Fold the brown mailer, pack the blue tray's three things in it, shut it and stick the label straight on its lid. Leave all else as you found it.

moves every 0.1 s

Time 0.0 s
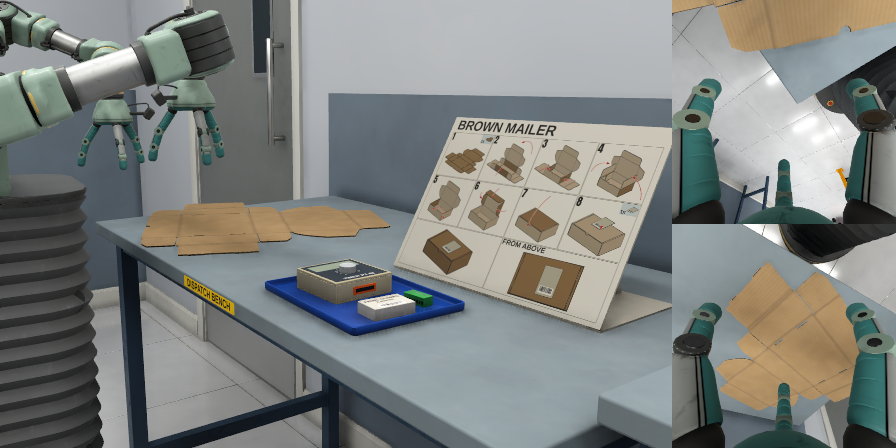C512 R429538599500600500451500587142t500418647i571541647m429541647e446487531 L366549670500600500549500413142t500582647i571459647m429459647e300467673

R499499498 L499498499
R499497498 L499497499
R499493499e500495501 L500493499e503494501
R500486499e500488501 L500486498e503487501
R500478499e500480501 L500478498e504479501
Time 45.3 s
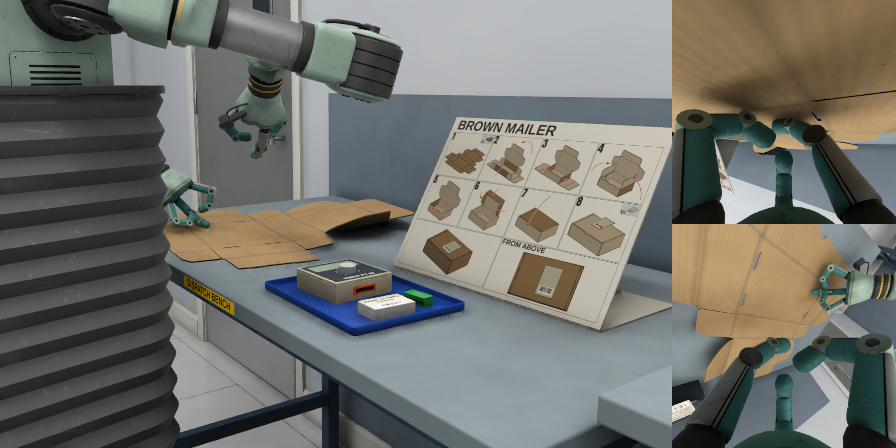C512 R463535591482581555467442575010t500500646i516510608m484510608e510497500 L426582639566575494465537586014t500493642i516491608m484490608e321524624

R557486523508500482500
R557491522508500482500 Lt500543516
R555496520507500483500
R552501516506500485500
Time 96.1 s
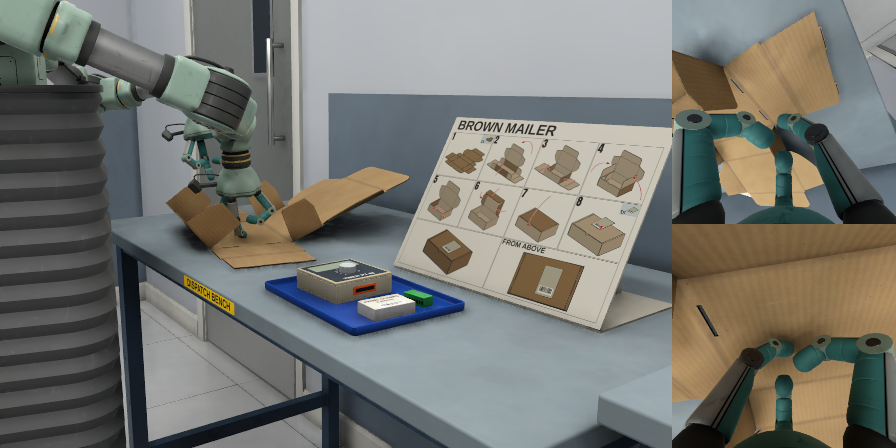C512 R450582610503599510527490596013t500505642i517510609m483510608e452510536 L422558674517598488462518591009t500500647i517490608m484490608e344510691

L483502505498500507500
hold
hold
hold
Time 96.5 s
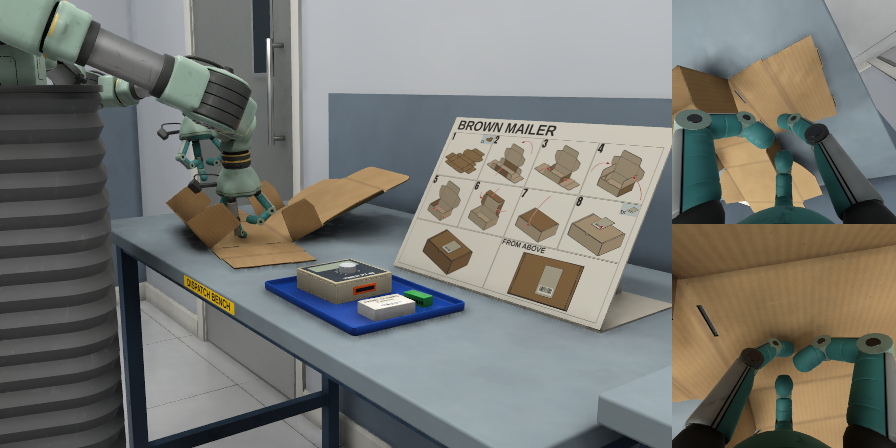C512 R450582610503599510527490596013t500505642i517510609m483510608e452510536 L419558675513598487461518591009t500500647i517490608m484490608e342508692

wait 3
L502500501
hold
hold
L501500500
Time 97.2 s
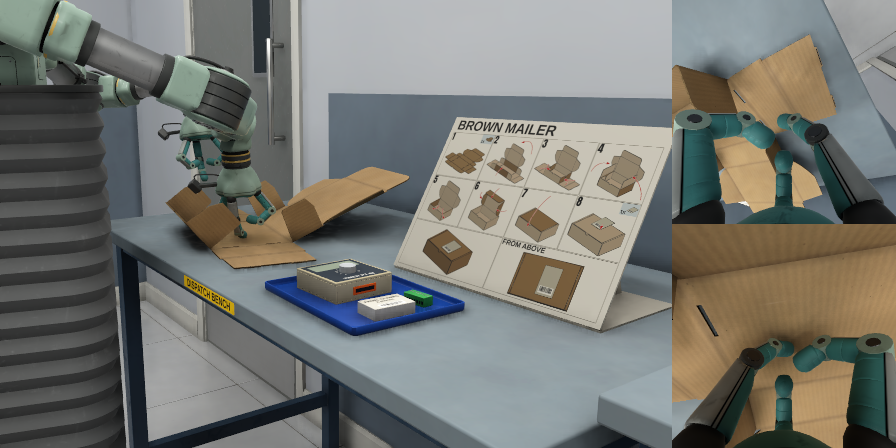C512 R450582610503599510527490596013t500505642i517510609m483510608e452510536 L419558675513598487461518591009t500500647i517490608m484490608e343508692

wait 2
R497520495 L499513516502501502500
R497519496 L498527533504502505500e504513494
R497518496 L496538547505502507500
L496542549505502508500
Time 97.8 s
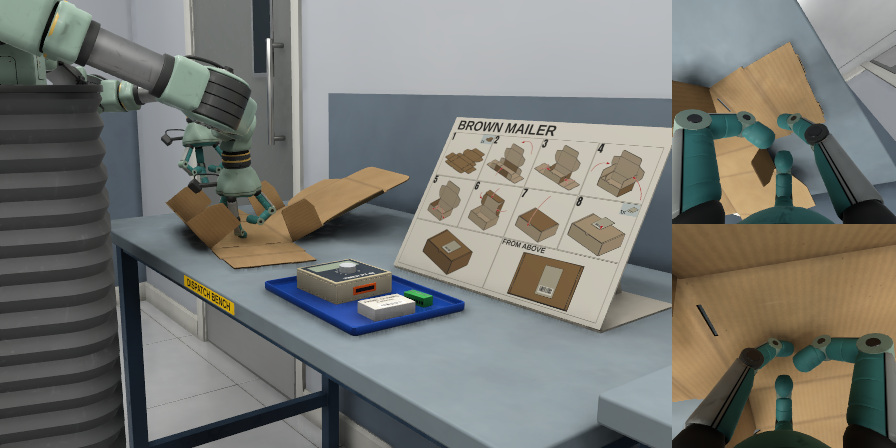C512 R450582611503599510527490596013t500504642i517510609m483510608e452510536 L419565683509599489462513592009t500500647i517490608m484490608e344511690

L497540540505502506500
L498537527504502505500
L499532514
L500528505
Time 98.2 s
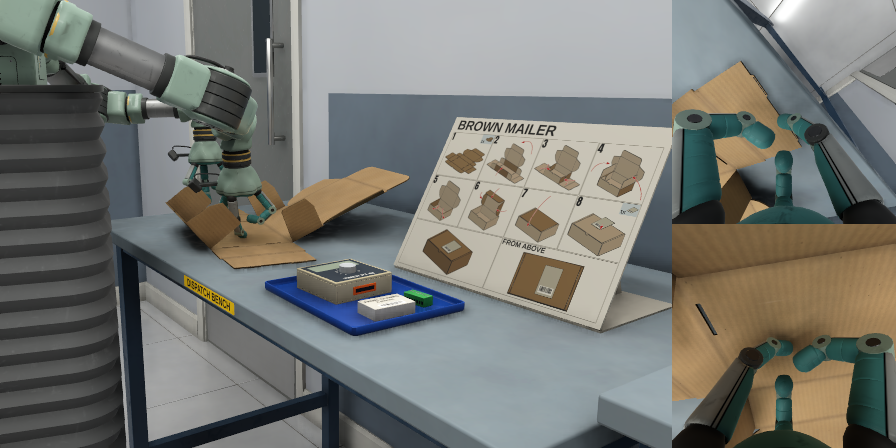C512 R450582611503599510527490596012t500503643i517510609m483510608e452509536 L418577694503600493463508593009t500500647i517490608m484490608e347516688

L500519501
hold
hold
Lt500503502
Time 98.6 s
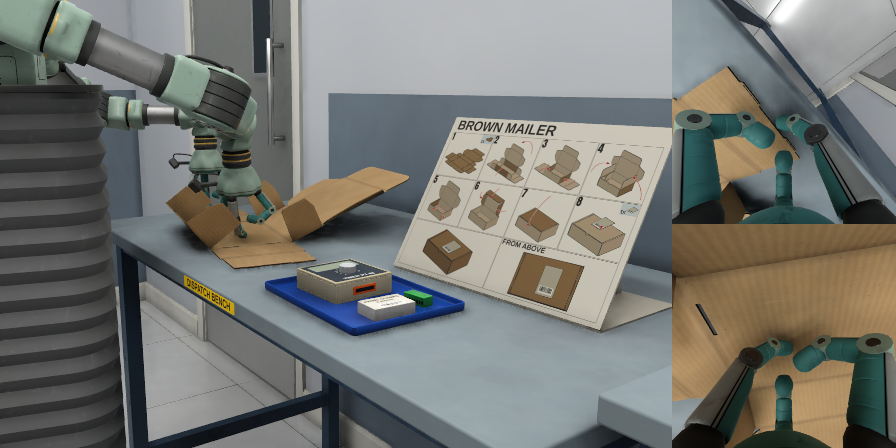C512 R450582611503599510527490596012t500503643i517510609m483510608e452509536 L418582695503600494463507593011t500497645i517490608m484490608e347518686

hold
Lt500504502
Lt500505503
L501501497
L502499495t500506503
L503499492t500506503
L504499489t500505503
